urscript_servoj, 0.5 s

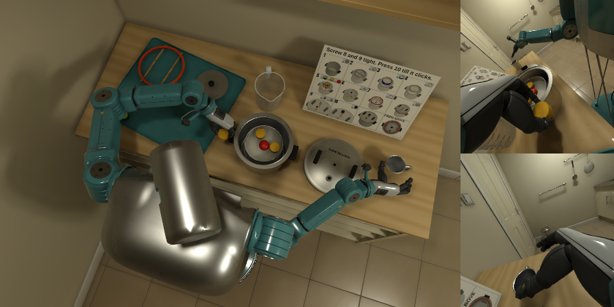R joints 4 4 37 105 -28 -45 104, 422 -603 156, 84 -29 -45, -33 -94 0, 92, tips 15 -7 124, 21 101 125, 4 100 125. L joints 69 33 -77 107 89 -62 -18, 366 24 188, -14 0 -99, -4 100 0, 22, tips 15 -20 124, 15 -70 125, 7 -45 62. Torso joints 418. Base. Camera -42 -202 1395, 27 14 -95, 32 -95 -5
servoj([0.0723, 0.0756, 0.6536, 1.8347, -0.4803, -0.7919, 1.8174]) # right
rq_move(10) # right
set_thumb([0.015, -0.007, 0.124]) # right
set_index([0.021, 0.101, 0.125]) # right
set_middle([0.004, 0.100, 0.125]) # right
servoj([1.2009, 0.5820, -1.3402, 1.8750, 1.5511, -1.0843, -0.3117]) # left
rq_move(195) # left
set_thumb([0.015, -0.020, 0.124]) # left
set_index([0.015, -0.070, 0.125]) # left
set_middle([0.007, -0.045, 0.062]) # left
set_torso([0.418])
set_base([0.000, 0.000, 0.0000])

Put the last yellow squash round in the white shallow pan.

servoj([0.0715, 0.0764, 0.6537, 1.8343, -0.4784, -0.7909, 1.8173]) # right
rq_move(8) # right
set_thumb([0.015, -0.008, 0.124]) # right
servoj([1.2547, 0.1981, -1.3497, 1.5155, 1.6909, -1.2453, -0.6516]) # left
rq_move(235) # left
set_thumb([0.016, -0.030, 0.122]) # left
set_index([0.016, -0.060, 0.123]) # left
set_base([0.000, 0.000, 0.0002])
